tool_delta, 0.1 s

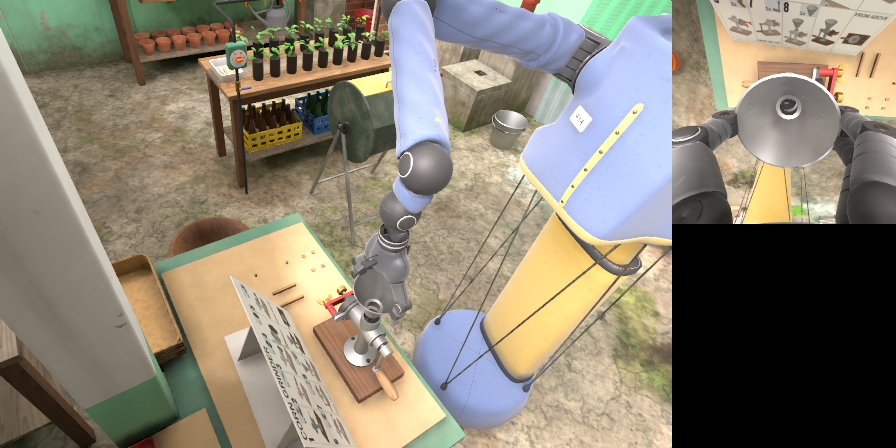R 170 781 539, 1 100 -3, -52 3 86, 97, tips 0 -63 177, 15 56 178, -15 57 178. Base. Camera 1964, 7 72 69, 100 -9 0

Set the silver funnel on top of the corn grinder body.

R499500502502505500485t500509501i500494500m500491500 B500500500
